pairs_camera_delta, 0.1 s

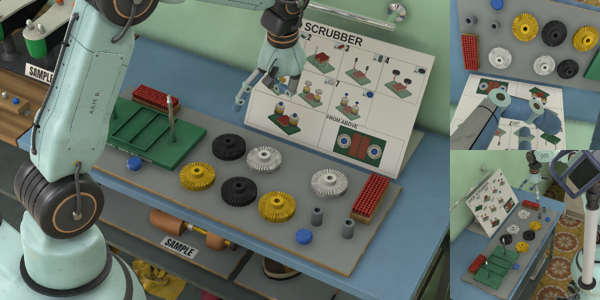R 114 -98 1518, 4 74 68, -64 -50 58, 125, tips 0 28 101, 79 46 142, -79 46 142. Base. Camera 1274, -4 -74 -68

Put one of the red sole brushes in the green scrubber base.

position x=+31 y=+20 z=+22 rotation rx=+0.8 ry=+15.1 rz=+13.9 grip=-1 thumb thumb_x=+0 thumb_y=+0 thumb_z=+2 index index_x=-1 index_y=+0 index_z=+0 middle middle_x=+1 middle_y=+0 middle_z=+0 | base forward=+0 left=+0 turn_left=+0.0
